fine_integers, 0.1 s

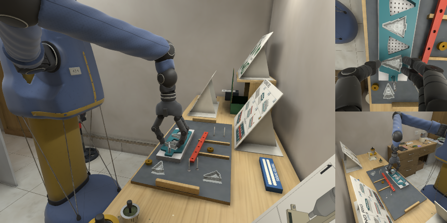R 768 -221 66, 4 0 -100, 100 0 4, 52, tips 0 -37 177, 15 37 178, -15 38 178. Base. Camera 994 -902 428, -31 90 -31, 95 32 -2
76828,-22127,6633,21980,22063,444,5240,0,-3748,17661,1517,3726,17767,-1517,3757,17800,0,0,0

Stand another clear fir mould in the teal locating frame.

76938,-22126,6370,22162,22255,-41,3746,0,-2872,17466,1517,3131,17687,-1517,3098,17617,0,2,-3
